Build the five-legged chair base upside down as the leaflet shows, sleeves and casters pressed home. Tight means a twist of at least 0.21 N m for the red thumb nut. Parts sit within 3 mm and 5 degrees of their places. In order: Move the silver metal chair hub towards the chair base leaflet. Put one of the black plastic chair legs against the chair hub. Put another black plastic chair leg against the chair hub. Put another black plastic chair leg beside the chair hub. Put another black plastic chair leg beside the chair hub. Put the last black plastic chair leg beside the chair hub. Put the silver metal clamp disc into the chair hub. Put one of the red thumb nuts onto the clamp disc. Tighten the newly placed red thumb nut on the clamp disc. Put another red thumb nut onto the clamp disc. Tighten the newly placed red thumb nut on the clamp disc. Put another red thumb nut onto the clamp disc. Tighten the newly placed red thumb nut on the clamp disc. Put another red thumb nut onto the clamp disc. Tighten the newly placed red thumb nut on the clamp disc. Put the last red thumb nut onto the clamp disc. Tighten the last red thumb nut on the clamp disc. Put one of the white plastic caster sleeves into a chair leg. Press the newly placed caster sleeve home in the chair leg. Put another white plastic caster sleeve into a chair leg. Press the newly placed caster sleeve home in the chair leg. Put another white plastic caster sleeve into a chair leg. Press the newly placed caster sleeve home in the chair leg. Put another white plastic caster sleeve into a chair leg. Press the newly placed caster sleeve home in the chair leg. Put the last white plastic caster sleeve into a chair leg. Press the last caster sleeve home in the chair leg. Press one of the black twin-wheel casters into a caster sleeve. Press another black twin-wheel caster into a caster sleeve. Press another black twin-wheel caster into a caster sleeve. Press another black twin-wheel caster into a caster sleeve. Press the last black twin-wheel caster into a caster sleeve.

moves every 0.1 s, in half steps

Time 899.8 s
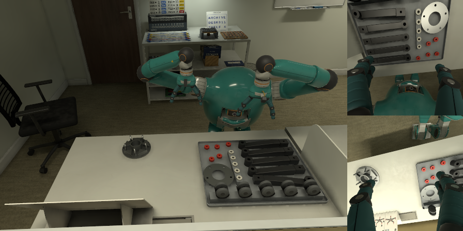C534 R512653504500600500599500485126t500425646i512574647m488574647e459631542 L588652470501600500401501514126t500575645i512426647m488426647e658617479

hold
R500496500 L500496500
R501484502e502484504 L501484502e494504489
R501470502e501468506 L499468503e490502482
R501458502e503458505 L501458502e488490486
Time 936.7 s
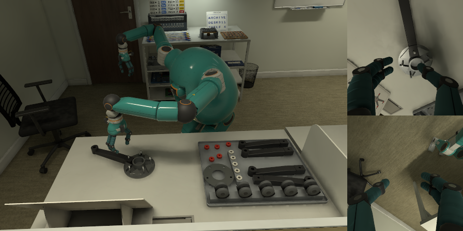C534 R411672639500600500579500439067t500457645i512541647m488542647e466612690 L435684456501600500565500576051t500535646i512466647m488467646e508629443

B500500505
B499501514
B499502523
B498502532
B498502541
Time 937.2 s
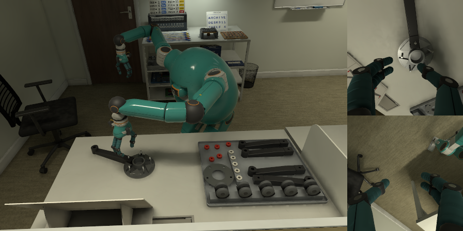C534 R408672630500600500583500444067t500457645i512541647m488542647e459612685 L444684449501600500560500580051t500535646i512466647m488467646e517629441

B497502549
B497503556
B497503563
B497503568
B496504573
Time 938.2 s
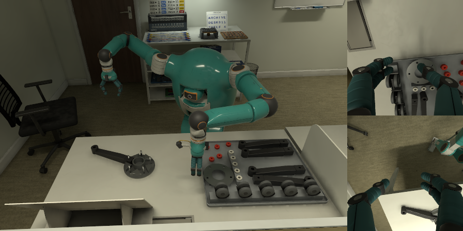C534 R403672560500600500600500494067t500457645i512541647m488542647e420612632 L525684421500600500512500599051t500535646i512466647m488467646e593629452

B496504575
B496504572
B497503568
B497503562
B497503555
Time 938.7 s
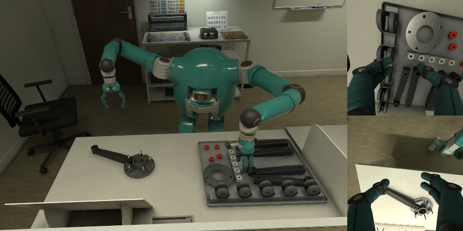C534 R415672525500600500598500521067t500457645i512541647m488542647e412612599 L570684424500600500485500599051t500535646i512466647m488467646e627629472

B497502547
B498502540
B499502531
B499501521
B499500512
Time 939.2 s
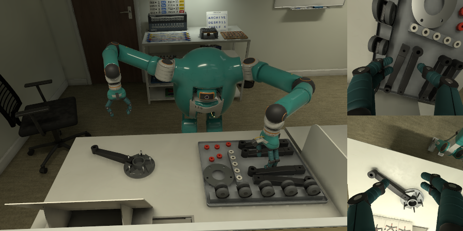C534 R425672508500600500594500534067t500457645i512541647m488542647e411612582 L592684430500600500471500596051t500535646i512466647m488467646e642629485

hold
hold
hold
hold
hold
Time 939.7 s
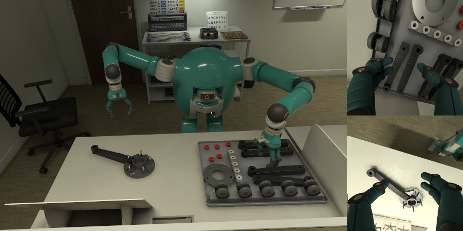C534 R425672508500600500594500535067t500457645i512541647m488542647e411612581 L593684431500600500470500595051t500535646i512466647m488467646e642629486

hold
L516510509500506500500
L536520519500512500500
L554530528500516500500
L566536533500520500500
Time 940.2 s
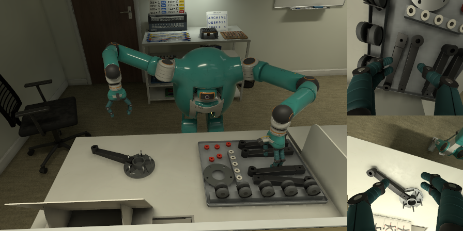C534 R425672508500600500594500535067t500457645i512541647m488542647e411612581 L602689436501600500480500598051t500535646i512466647m488467646e649630490

L571540534500524500500
L568540533500524500500
L556538528500518500500
L539536522500512500500
L520530512500508500500
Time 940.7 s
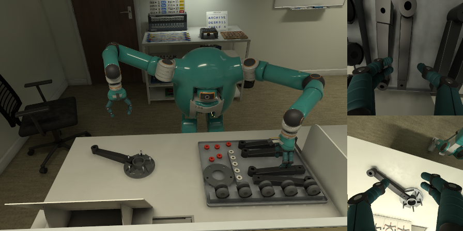C534 R425672508500600500594500535067t500457645i512541647m488542647e411612581 L616699443500600500497500600051t500535646i512466647m488467646e662633501

L506520503
L502510499
hold
hold
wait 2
L497518499
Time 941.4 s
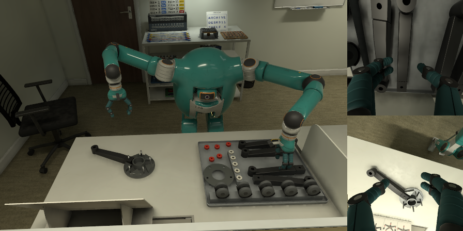C534 R425672508500600500594500535067t500457645i512541647m488542647e411612581 L617701443500600500498500600051t500535646i512466647m488467646e662634502

L497538499
L500544500
L500536500
L500526500
L500520500
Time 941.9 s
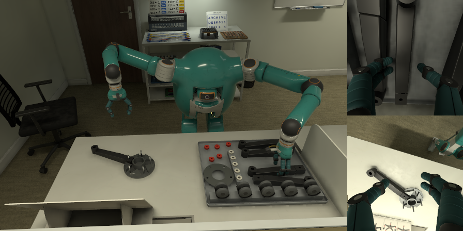C534 R425672508500600500594500535067t500457645i512541647m488542647e411612581 L617711443500600500498500600051t500535646i512467647m488467646e661638501

L499510498
Li500499500
Li500498500
L500502500
Li500497500
hold
Lt500496500i500503500m500504500
Lt500495500i500504500m500505500
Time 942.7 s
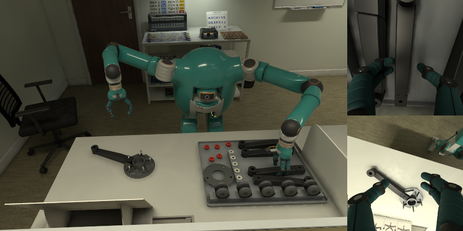C534 R425672508500600500594500535067t500457645i512541647m488542647e411612581 L616712443500600500498500600047t500533646i512469646m488468647e662638501

Lt500495500i500504500m500505500
Lt500495500i500505500m500505500
Lt500495500i500504500m500505500
Lt500495500i500504500m500505500
Lt500495500i500499500m500499500
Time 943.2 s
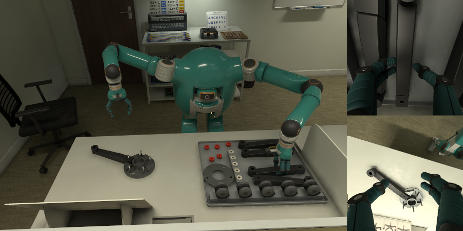C534 R425672508500600500594500535067t500457645i512541647m488542647e411612581 L616712443500600500498500600034t500526646i512474646m488474647e661639501

Lt500495500m500498500
Lt500495500i500498500m500498500
Lt500495500
Lt500495500
Lt500493498i500505499m500506499
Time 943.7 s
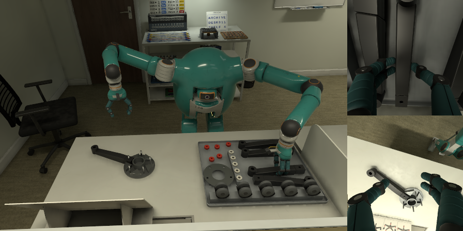C534 R425672508500600500594500535067t500457645i512541647m488542647e411612581 L616712443500600500498500600030t500520646i512472646m488472647e661639501

Lt500484493i500513496m500514496
Lt500475487i500521493m500522493
Lt500473486i500522493m500523492
Lt500473486i500523493m500524492
hold
hold
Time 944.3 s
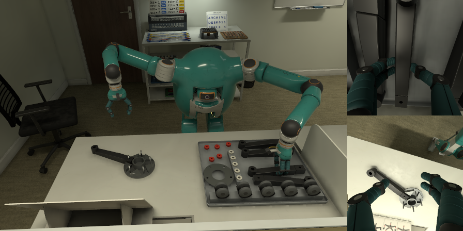C534 R425672508500600500594500535067t500457645i512541647m488542647e411612581 L616712443500600500498500600026t500517645i512475646m488474646e661639501

L500480500
L496458502500502500500
L486446512501508502500
L471444527501516502500e507468508
L459444538501526502500
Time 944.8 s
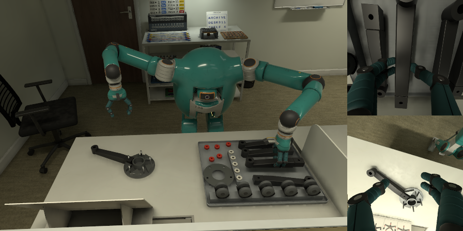C534 R425672508500600500594500535067t500457645i512541647m488542647e411612581 L612700447499600500506500600026t500517645i512475646m488475646e662634502

L451446545501530502500
L453450544502530504500
L461456537501526502500
L472470529501518502500
L482482517501510502500
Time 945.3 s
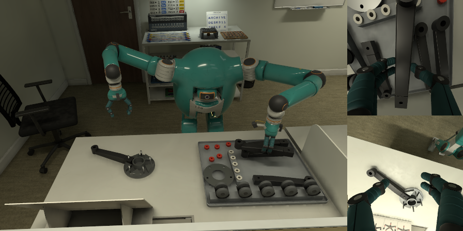C534 R425672508500600500594500535067t500457645i512541647m488542647e411612581 L602689457498600501529500596026t500517645i512475646m488475646e662629502

L490490507
hold
hold
hold
B500500498
B500499492
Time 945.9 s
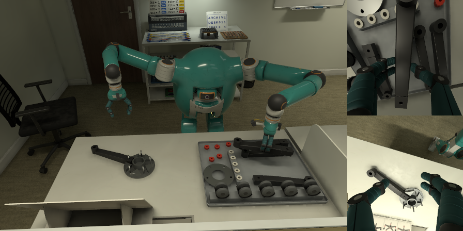C534 R425672508500600500594500534067t500457645i512541647m488542647e411612581 L600688457497600501530499595026t500517645i512475646m488475646e662628502

B500497482
B500495473
B500494464
B500494456
Lt500474487i500523492 B500493449
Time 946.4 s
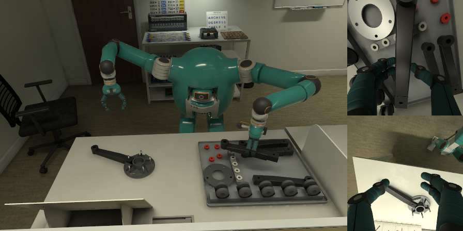C534 R414672525500600500598500522067t500457645i512541647m488542647e410612597 L581688451498600502543499590026t500517645i512475646m488475646e650628489

B499491443
B499490436
B499489431
B500489427
B500488423
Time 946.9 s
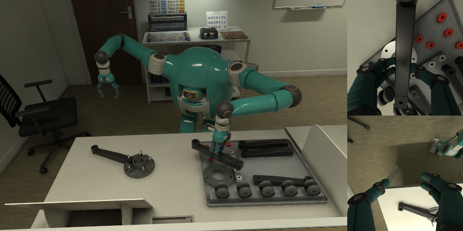C534 R399672561500600500600500496067t500457645i512541647m488542647e413612630 L541688446498600502564499576026t500517645i512475646m488475646e619628466

B499488420
B499488419
B499488420
B499487421
B499488424
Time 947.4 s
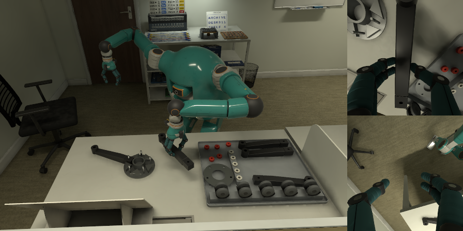C534 R393672606500600500594500466067t500457645i512541647m488542647e428612668 L494688454499600503585499553026t500517645i512475646m488475646e574628449

B499489426
B499490431
B500490436
B500491441
B500492449
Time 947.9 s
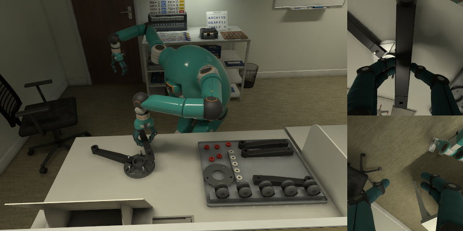C534 R400672644500600500582500443067t500457645i512541647m488542647e450612696 L459688471500600503595499530026t500517645i512475646m488475646e534628446

B500493457
B500494465
B500496473
B500498481
B500499491
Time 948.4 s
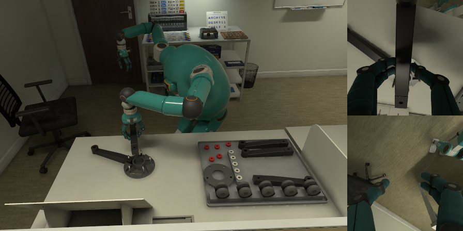C534 R405672659500600500576500435067t500457645i512541647m488542647e462612707 L446688481500600503598499520026t500517645i512475646m488475646e515628449

hold
hold
L512502514501508502500
L528506530501518502500
L542512543503526501500t500475488
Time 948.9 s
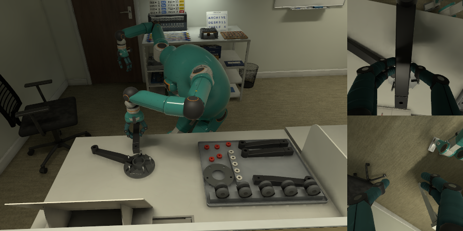C534 R405672659500600500576500435067t500457645i512541647m488542647e462612707 L450689485499600503599500511026t500517645i512475646m488475646e516628448

L546514550503530501500
L544518547503526501500
L534520538503522501500
L520522521
L507518508500504500500
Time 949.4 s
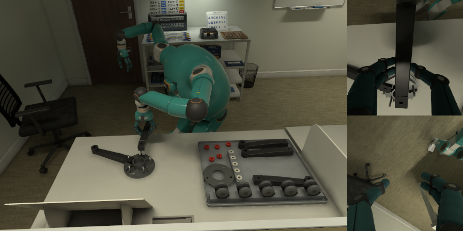C534 R405672659500600500576500435067t500457645i512541647m488542647e462612707 L459695494499600505600501492026t500517645i512475646m488475646e520630448

L501510502
hold
L500500500502500499500
hold
hold
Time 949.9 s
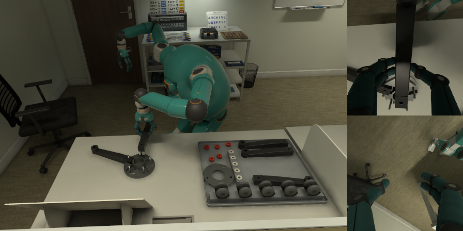C534 R405672659500600500576500435067t500457645i512541647m488542647e462612707 L459696495500600506600501491026t500517645i512475646m488475646e519631448

L496508502502504504500
L492518502504506507500
L494520501
L498518501502500504500
L500522500501500502500
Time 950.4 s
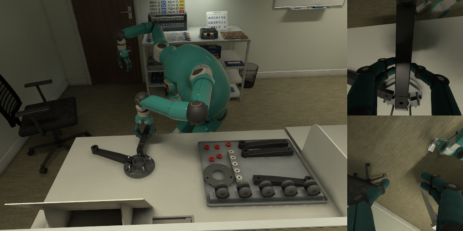C534 R405672659500600500576500435067t500457645i512541647m488542647e462612707 L458701495496600508599505489026t500517645i512475646m488475646e520633447

L500526500
L500530500e496506500
L500534500
L500532500498500501500i500524491m500524491
L501530502496500500500
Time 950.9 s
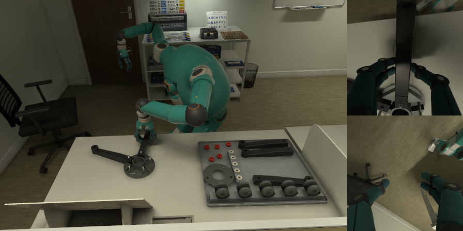C534 R405672659500600500576500435067t500457645i512541647m488542647e462613707 L458710495496600507599505489026t500518645i512475646m488475646e519637447

L501522502494500501500
L499514503494500501500
L501506502496500500500
hold
L500498500
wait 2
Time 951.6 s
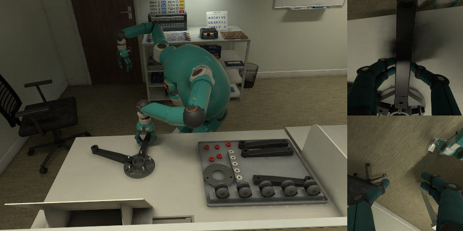C534 R405672659500600500576500435067t500457645i512541647m488542647e462613707 L458713495496600503599504488026t500518645i512475646m488475646e517639448

L498498501500498500500
L498498501500496500500
L498500501
hold
hold
L500498500
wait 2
L500500500t500487495i500512496m500512496
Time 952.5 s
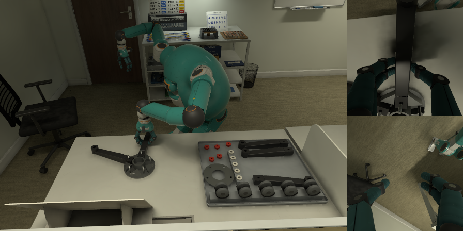C534 R405672659500600500576500435067t500457645i512541647m488542647e462613707 L457713496496600503599504490026t500518645i512475646m488475646e517639448

Lt500499500i500501500m500501500
Lt500501500i500499500m500499500
Lt500502500i500497500m500497500
Lt500503500i500497500m500497500
Lt500512500i500492500m500493500
Lt500512500i500494500
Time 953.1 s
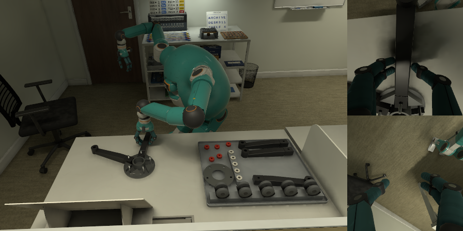C534 R405672659500600500576500435067t500457645i512541647m488542647e462613707 L457713496496600503599504490036t500523645i512470646m488470646e517639448

Li500497500m500498500
Li500501500m500501500
Li500502500
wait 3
L500498500
L500492500
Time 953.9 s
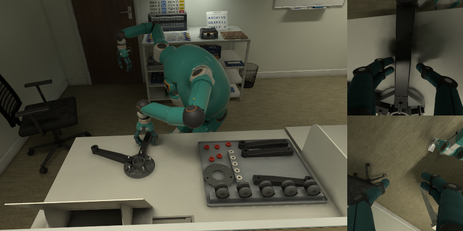C534 R405672659500600500576500435067t500457645i512541647m488542647e462613707 L457713496496600503599504490047t500533645i512468646m488468647e517639448

L500482500
L500472500
L500464500
L500470500
L500486500
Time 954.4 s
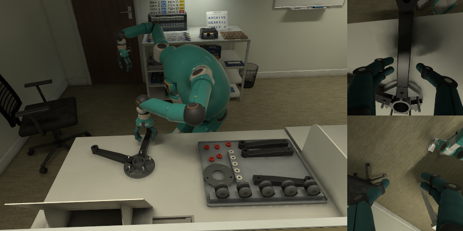C534 R405672659500600500576500435067t500457645i512541647m488542647e462613707 L457705496496600503599505490047t500533645i512468646m488468647e518635448

hold
hold
L506480490500496500500t500497500i500503500m500503500
L515462478500490500500t500494499i500505499m500505499
L532466455499480498500t500498500i500502500m500502500
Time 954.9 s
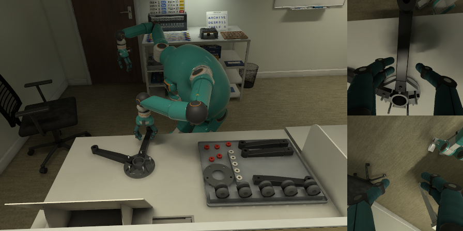C534 R405672659500600500576500435067t500457645i512541647m488542647e462613707 L459701493496600503600505494043t500530645i512470646m488470646e521632447

L546482434501470497500t500493498i500506499m500506499
L552490424501466497500t500501501i500500501m500500501
L553490421501466497500
L551490422501466497500
L552490424499468498500
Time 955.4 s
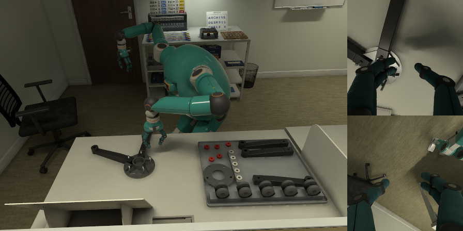C534 R405672659500600500576500435067t500457645i512541647m488542647e462613707 L473697473497600502597502524040t500529646i512472647m488472647e543623448

L549490430499470498500t500501500m500499500
L542490439499474498500
L529494457500482500500
L518496474500488500500
L508498489
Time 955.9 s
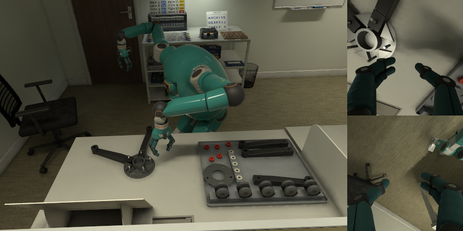C534 R405672659500600500576500435067t500457645i512541647m488542647e462613707 L482695459497600501590502544041t500530646i512472647m488471647e556616452

L503500496
hold
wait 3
L498500501
L496500502
hold
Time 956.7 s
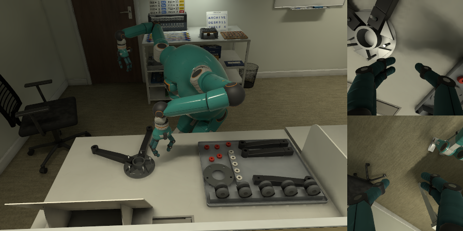C534 R405672659500600500576500435067t500457645i512541647m488542647e462613707 L482695459498600501590501544041t500530646i512472647m488471647e555616452

hold
hold
B499500503
B498500512
B495500526
B493501541
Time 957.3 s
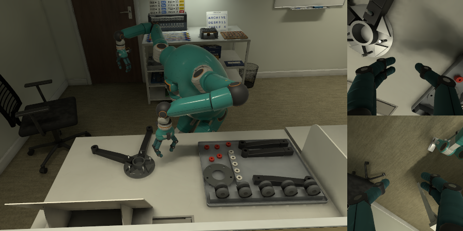C534 R403672655500600500578500438067t500457645i512541647m488542647e459613705 L488695458498600501588501548041t500530646i512472647m488471647e562616454

B491501553
B489501561
B487500567
B487500571
B487501573
